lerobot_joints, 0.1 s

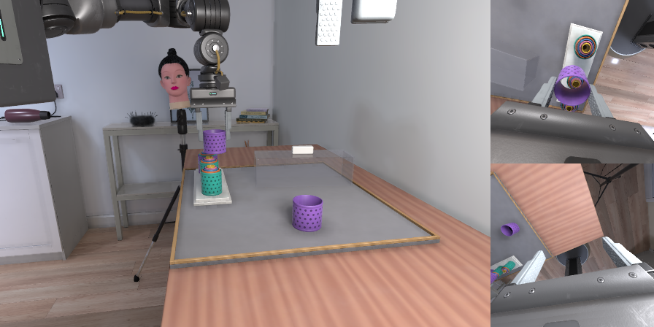R joints 124 11 -118 82 -75 36 158, 574 -136 1134, 0 0 -100, 0 -100 0, 110. L joints 110 62 -117 130 -77 0 78, 388 391 953, 1 0 -100, -98 -21 -1, 58. Torso joints 753. Camera 517 -375 1094, -6 96 -27, 100 6 -1
{"right_j1.pos": 123.9, "right_j2.pos": 10.7, "right_j3.pos": -117.6, "right_j4.pos": 81.8, "right_j5.pos": -74.8, "right_j6.pos": 35.8, "right_j7.pos": 157.7, "right_grip.pos": 100, "left_j1.pos": 109.5, "left_j2.pos": 62.4, "left_j3.pos": -117.3, "left_j4.pos": 129.8, "left_j5.pos": -76.5, "left_j6.pos": 0.3, "left_j7.pos": 77.7, "left_grip.pos": 53, "t1.pos": 753.3}

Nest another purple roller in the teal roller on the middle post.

{"right_j1.pos": 123.8, "right_j2.pos": 10.7, "right_j3.pos": -117.8, "right_j4.pos": 81.6, "right_j5.pos": -74.8, "right_j6.pos": 35.8, "right_j7.pos": 157.4, "right_grip.pos": 100, "left_j1.pos": 108.9, "left_j2.pos": 66.1, "left_j3.pos": -118.0, "left_j4.pos": 131.4, "left_j5.pos": -77.2, "left_j6.pos": -1.4, "left_j7.pos": 75.6, "left_grip.pos": 51, "t1.pos": 753.3}
